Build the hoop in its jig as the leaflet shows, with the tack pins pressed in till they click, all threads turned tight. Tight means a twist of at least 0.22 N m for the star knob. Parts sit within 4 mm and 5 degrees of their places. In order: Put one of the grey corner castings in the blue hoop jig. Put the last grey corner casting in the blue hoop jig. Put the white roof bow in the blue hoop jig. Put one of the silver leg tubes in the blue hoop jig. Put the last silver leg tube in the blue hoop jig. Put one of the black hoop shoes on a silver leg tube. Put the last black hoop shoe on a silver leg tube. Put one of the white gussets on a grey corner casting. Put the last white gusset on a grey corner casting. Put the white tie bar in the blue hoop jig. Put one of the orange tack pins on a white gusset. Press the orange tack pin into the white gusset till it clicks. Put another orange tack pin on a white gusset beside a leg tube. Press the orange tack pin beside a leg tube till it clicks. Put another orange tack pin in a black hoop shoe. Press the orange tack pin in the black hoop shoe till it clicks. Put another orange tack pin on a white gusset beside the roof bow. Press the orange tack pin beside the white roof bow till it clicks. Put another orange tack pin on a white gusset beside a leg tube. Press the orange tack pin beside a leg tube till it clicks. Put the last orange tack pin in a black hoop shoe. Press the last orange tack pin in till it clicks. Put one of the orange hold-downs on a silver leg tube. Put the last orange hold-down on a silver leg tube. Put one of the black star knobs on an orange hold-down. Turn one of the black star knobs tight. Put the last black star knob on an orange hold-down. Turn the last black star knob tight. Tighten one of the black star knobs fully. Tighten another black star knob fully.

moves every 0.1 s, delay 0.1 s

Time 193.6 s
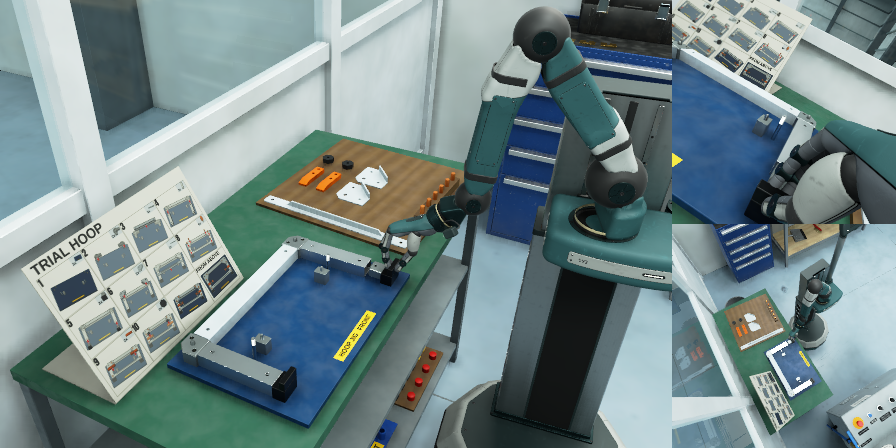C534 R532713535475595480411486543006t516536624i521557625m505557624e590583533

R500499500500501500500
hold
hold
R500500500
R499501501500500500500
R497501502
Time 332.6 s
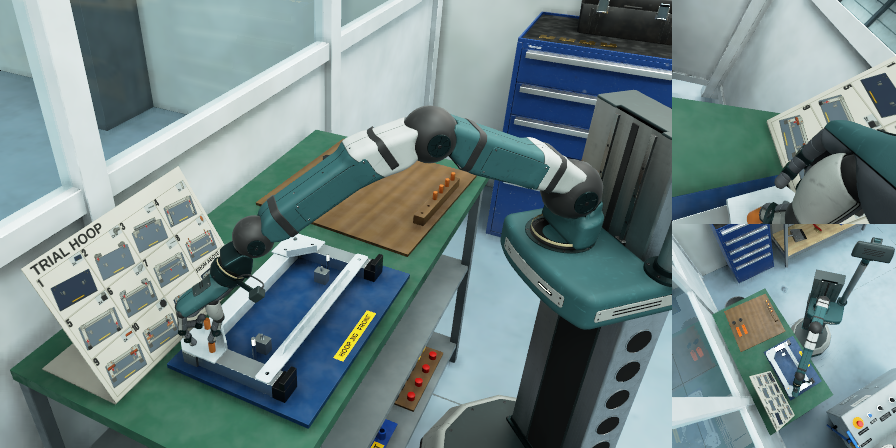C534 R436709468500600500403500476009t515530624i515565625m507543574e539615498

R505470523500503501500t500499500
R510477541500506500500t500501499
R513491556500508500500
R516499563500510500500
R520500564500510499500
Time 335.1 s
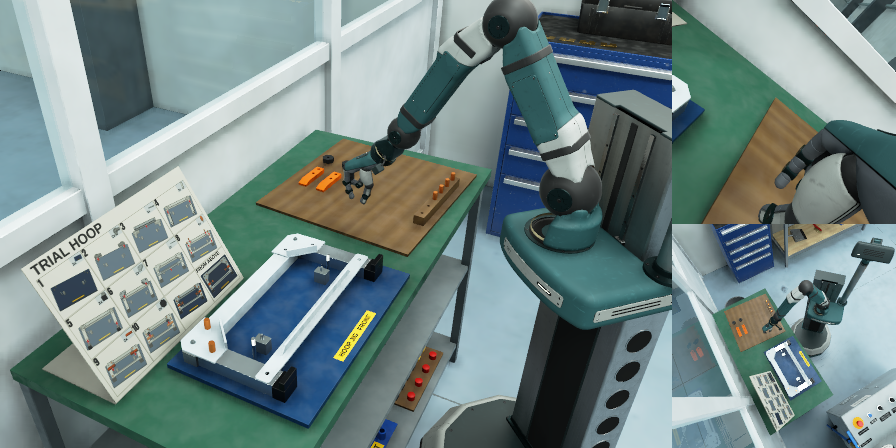C534 R517703595500600500425500566010t515529624i515565625m507543574e581579546

R559503536500515500500
R560502535501515500500
R562502533501516499500
R561502530500516499500
R556503524500514499500
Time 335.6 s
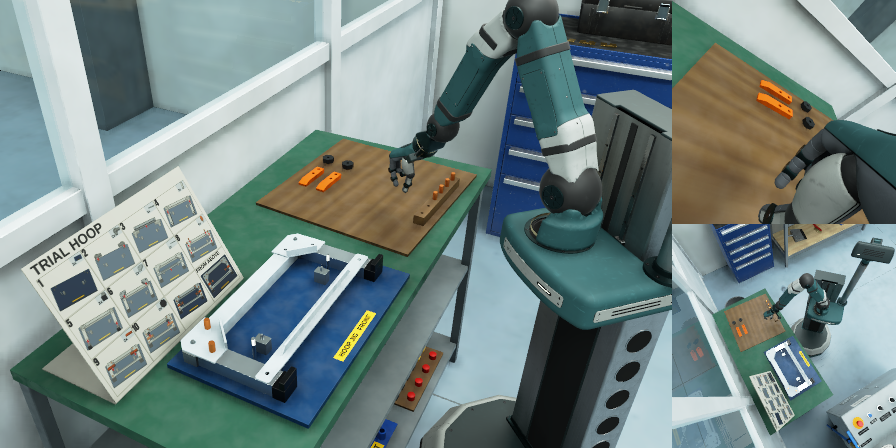C534 R546705612499600500446500584010t515529624i515565625m507543574e592577551

R548503519500511499500
R536506514500508499500
R524507509500506500500
R513506504
hold
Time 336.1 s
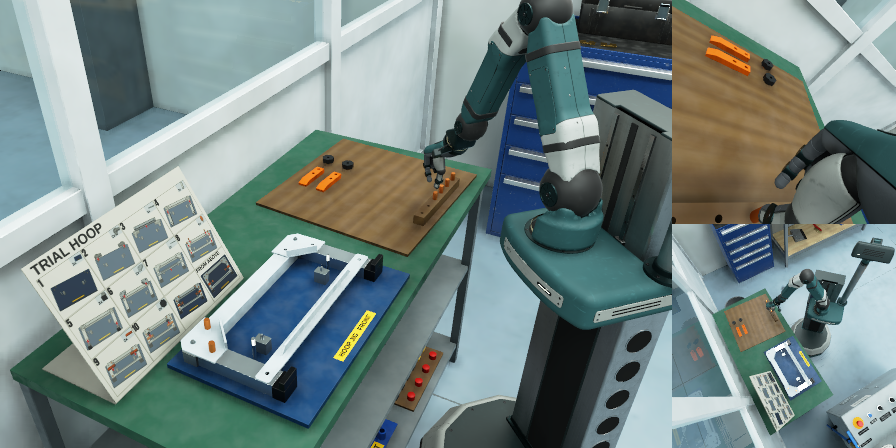C534 R564707620500600500461500592010t515529624i515565625m507543574e597578555

R502500501
hold
hold
R500501500
R501508500
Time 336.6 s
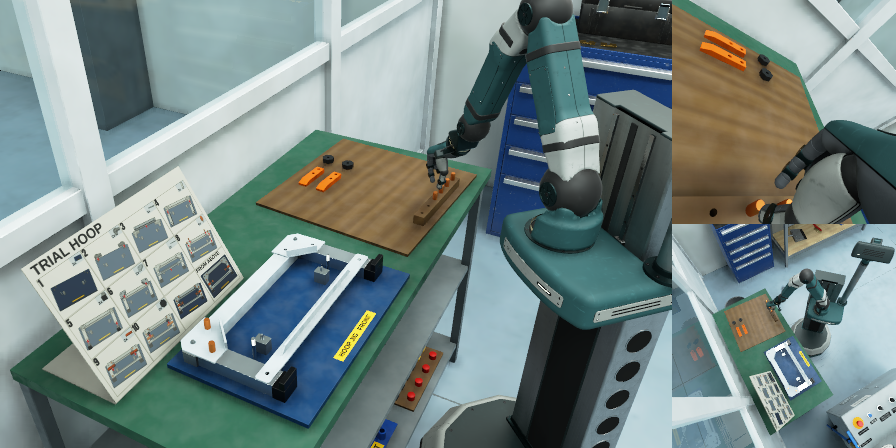C534 R565707620500600500461500592010t515529624i515565625m507543574e597578555

R501514500500500500500
R501517500
R500516500
R500513500
R500508500
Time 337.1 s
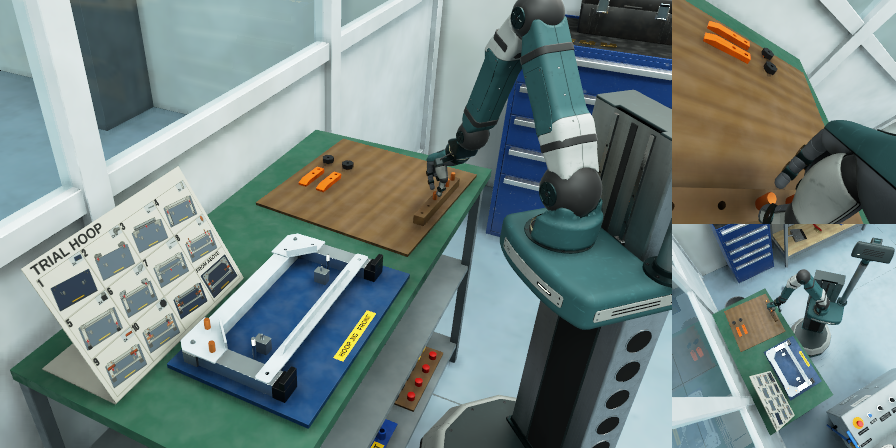C534 R565714620500600500461500592010t515529624i515565625m507543574e595582560

hold
R500501500
hold
R500500500
Rt500505500i500495500
hold
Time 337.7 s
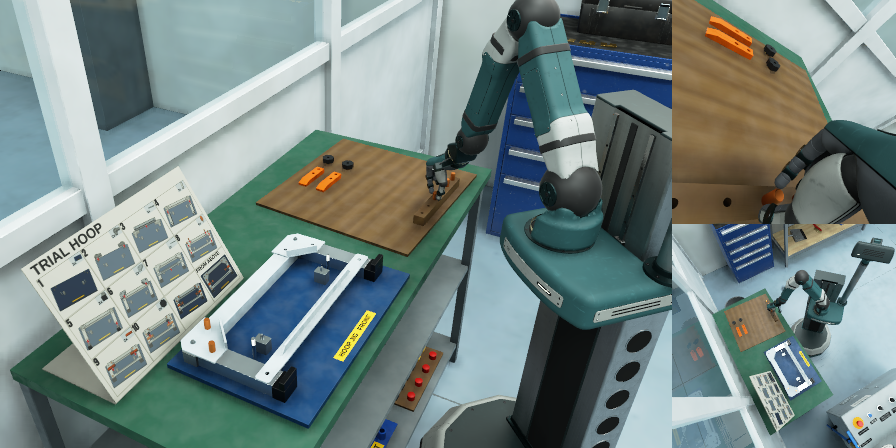C534 R565716620500600500461500592010t515529624i515565625m507543574e594583562

R500499500i500495500
Rt500505500i501494500
Ri501495500
Rt500501500i500498500
Rt501505498i501494498m500500499
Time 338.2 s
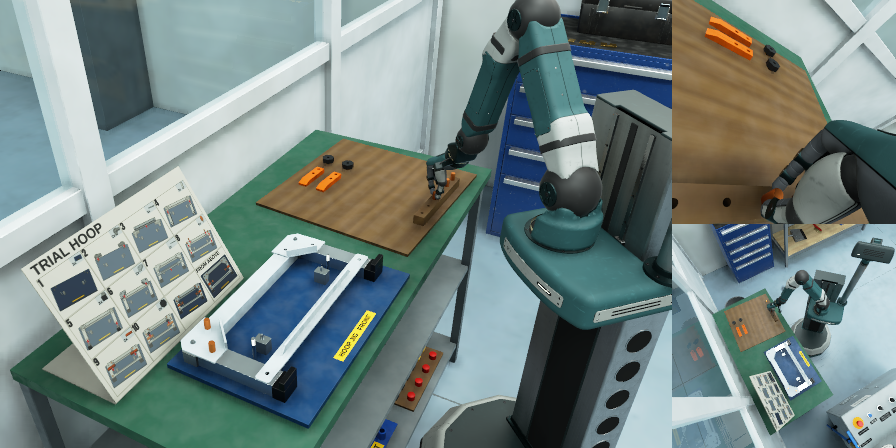C534 R565716620500600500461500592002t515534625i516559626m507543574e594583562

Rt501510496i501490496m500500497
Rt501514495i502487495
Rm500500497
Rm500500497
Rm500500497
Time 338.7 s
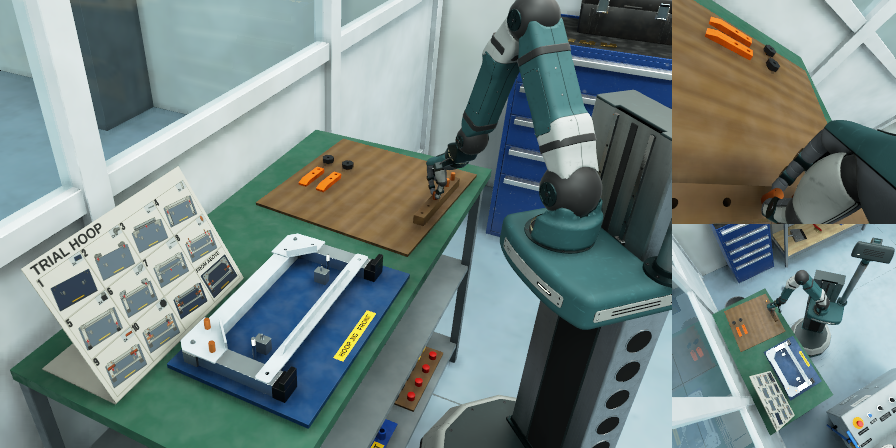C534 R565716620500600500461500592000t515535624i516557625m507543571e594583562

Rm500500497
hold
Rt502513496m500500497
R500498500
R500490500
R499480499m500500497
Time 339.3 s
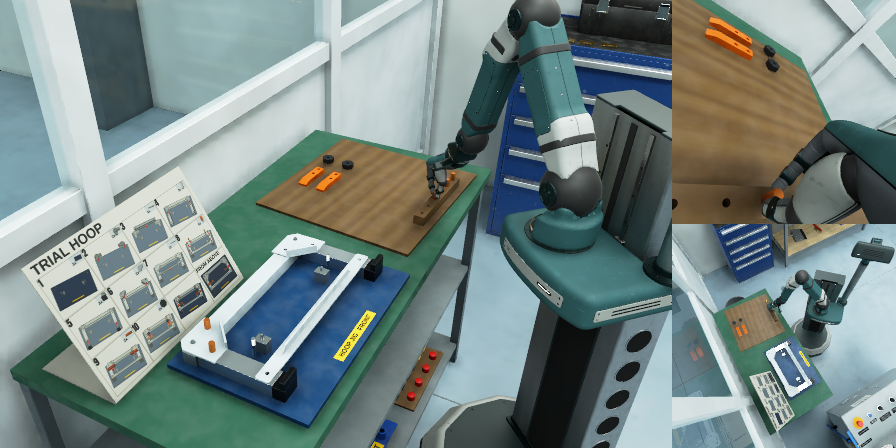C534 R565715620500600500461500592001t515535624i516557625m507544566e594583562

R497467499500499500500
R492460498500498500500
R472466493500493500500m500501499
R450479487500487500500
R436491481500484500500
